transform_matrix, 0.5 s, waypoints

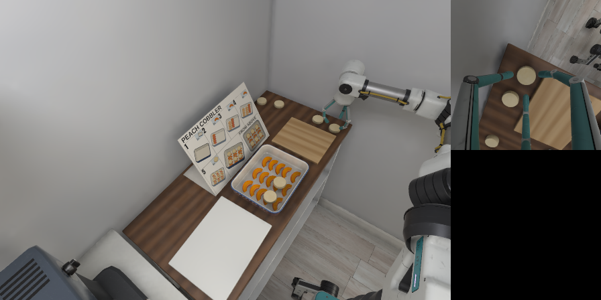R 334 -710 56, -1 -9 -100, 25 96 -9, 64, tips 0 -39 199, 33 19 199, -33 20 199. Base. Camera 301 316 989, 36 -53 -77, -87 -48 -7
matrix: -0.969 0.249 -0.010 0.334 0.249 0.965 -0.086 -0.710 -0.012 -0.086 -0.996 0.056; gripper: 0.064; thumb: 0.000 -0.039 0.199; index: 0.033 0.019 0.199; middle: -0.033 0.020 0.199
base: 0.000 0.000 0.000

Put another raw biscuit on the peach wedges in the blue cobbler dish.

matrix: -0.969 0.249 -0.009 0.331 0.249 0.965 -0.086 -0.714 -0.013 -0.086 -0.996 0.013; gripper: 0.066; thumb: 0.000 -0.040 0.199; index: 0.034 0.019 0.199; middle: -0.034 0.020 0.199
